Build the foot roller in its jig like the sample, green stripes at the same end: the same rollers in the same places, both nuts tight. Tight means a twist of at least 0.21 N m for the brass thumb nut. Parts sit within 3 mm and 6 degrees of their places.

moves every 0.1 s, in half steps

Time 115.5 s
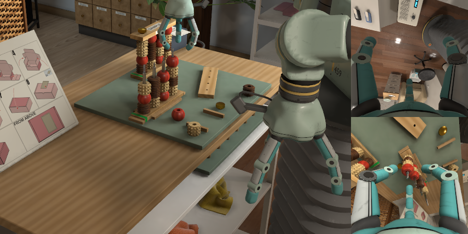C528 R510656658500600500497500400059t500463647i532519646m468519646e576606683 L547630440500600500482500598142t500582647i571459647m429459647e613559416

R636510517
R640530517e625534527 Le492500502
R640544515500498500500
R634554513
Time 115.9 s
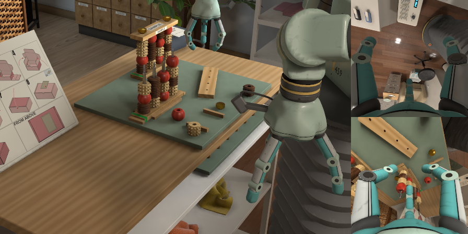C528 R531658662499600500497500400060t500462647i533519647m467519646e595611688 L548629441500600500482500598142t500582647i571459647m429459647e613559416

R631562513
R629568512
R626574511e631538486
R620584512e628538479
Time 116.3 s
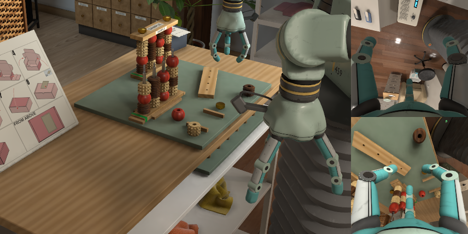C528 R550669664499600500497500400060t500462647i533519647m467519646e617616688 L547630441500600500482500598142t500582647i571459647m429459647e613559416

R610590510e618540472
R589592509e596536472
R567588505
R539572503
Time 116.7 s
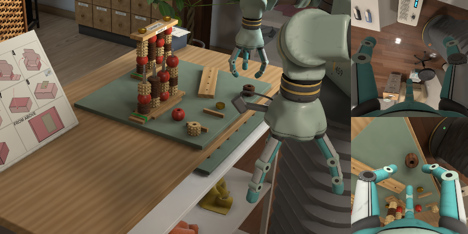C528 R565683666499600500498500400060t500462647i533519647m467519646e633622684 L548630440500600500482500598142t500582647i571459647m429459647e612559416

R521552501
R509530500
hold
hold
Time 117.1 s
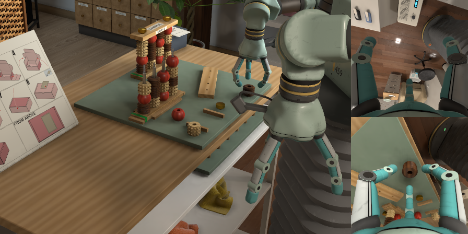C528 R568690666500600500498500400060t500462647i533519647m467519646e636624683 L547630440500600500482500598142t500582647i571459647m429459647e612559416

hold
hold
R502516499t500505500i496498500m503498500
R502532499t500512500i490494500m510494500
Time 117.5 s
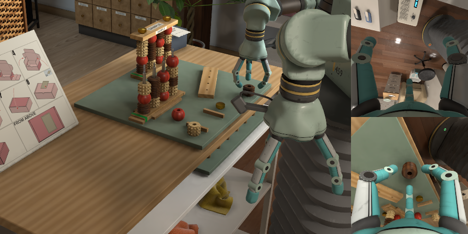C528 R568691666500600500498500400059t500463647i532519647m468519646e636625683 L548630440500600500482500598142t500582647i571459647m429459647e612559416

R502536499t500512500i490494500
R503524501t500506500i491495500m509495500
R503512501t500505500i495497500m504498500
Rt500504499i496498499m504498499
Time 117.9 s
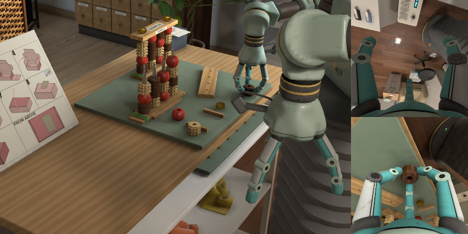C528 R568696666500600500498500400036t500474647i523513647m477513647e635626683 L547630440500600500482500598142t500582647i571459647m429459647e612559416

Rt500511495i488493494m512493494
Rt500516493i481489490m519489490
R502496499t500513495i483490492m517490492
R502488499i484490492
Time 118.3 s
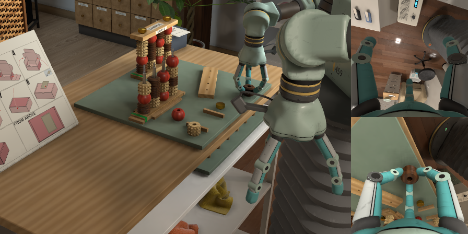C528 R568696666500600500497500400033t500476646i521513646m478512646e635626683 L548630440500600500482500598142t500582647i571459647m429459647e612559416

R499468498t500513495e492492502
R489444496m516491493e483486506
R463418489500498500500e457476517
R437400482500496500500e423468525
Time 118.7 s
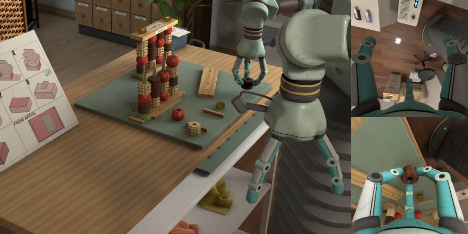C528 R565688665499600500498500400033t500476646i521512646m479513646e634624684 L548630441500600500482500598142t500582647i571459647m429459647e612559416

R410396476t500512495i485491493m515491493e387464529
R393400469499494498500e367464529
R380406466
R375412464500494500500
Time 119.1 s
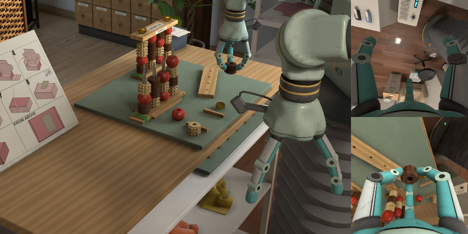C528 R551674661500600500500500400033t500476646i521512646m479512646e616619688 L547630440500600500482500598142t500582647i571459647m429459647e612559416

R370418464500494500500
R369424462501494502500
R367428461500494500500
R365434462500494500500
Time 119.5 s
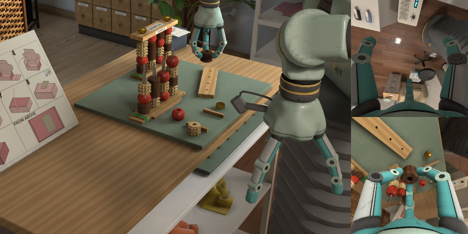C528 R528661655501600500504500400033t500476646i521512646m479512646e593611688 L547630441500600500482500598142t500582647i571459647m429459647e612559416

R362440461500494500500
R362446461501494502500
R369458462501494502500e373456447
R385472466501494502500e391460447
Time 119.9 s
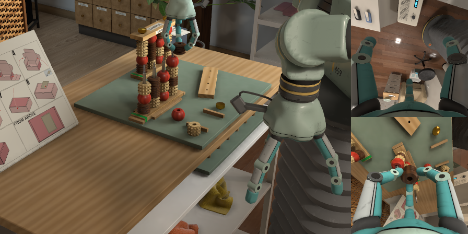C528 R506654649501600500507500400033t500476646i521512646m479512646e571604681 L547630441500600500482500598142t500582647i571459647m429459647e613559416

R416492475
R447506484
R477510494
hold
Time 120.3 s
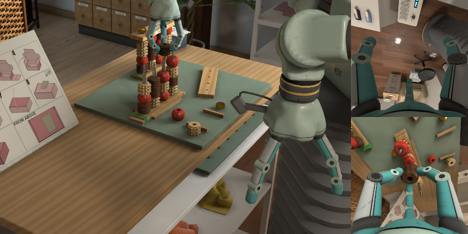C528 R497654647501600500508500400033t500476646i521512646m479512646e562601676 L547630440500600500482500598142t500582647i571459647m429459647e613559416

R500502500
Ri485492493m515492493
hold
hold
R502508499
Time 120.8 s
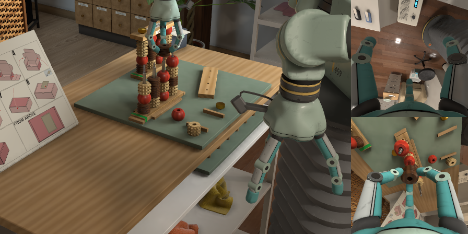C528 R497655647500600500508500400033t500476646i521513646m479513646e561601676 L547630440500600500482500598142t500582647i571459647m429459647e613559416

R500520500499500503500
R502534499
R502542499
R502550499
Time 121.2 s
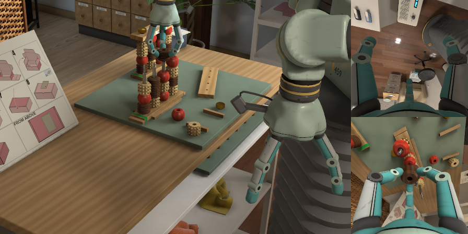C528 R497659647499600500508500400033t500476646i521513646m479513646e562603676 L548630440500600500482500598142t500582647i571459647m429459647e613559416

R502550499
R502544499
R502534499
R502520499
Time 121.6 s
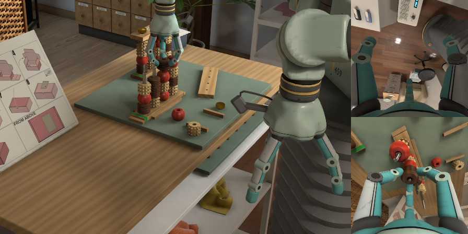C528 R497667647499600500508500400033t500476646i521513646m479513646e561605676 L548630441500600500482500598142t500582647i571459647m429459647e613559416

hold
hold
hold
hold
R502498499499500498500t500506498i492496497m508495497
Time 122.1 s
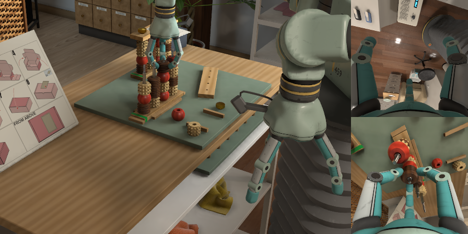C528 R497668647499600500508500400033t500476646i521513646m479513646e562606676 L548630441500600500482500598142t500582647i571459647m429459647e613559416

R502496499t500499500i499500500m501500500
R504494498t500498500i501501500m499501500
R504488498t500498500i502501500m498501500
R504472498t500497500i503502500m497502500
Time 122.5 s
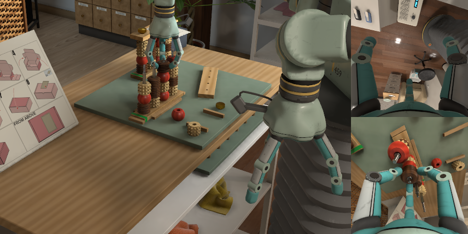C528 R497668646500600499508499400039t500473646i524514646m477514646e561605676 L547630440500600500482500598142t500582647i571459647m429459647e613559416

R504452498t500492500i507504500m493504500
R507424487500498500500t500489500i509505500m491505500
R513410473500496500500
R525426447502492499500
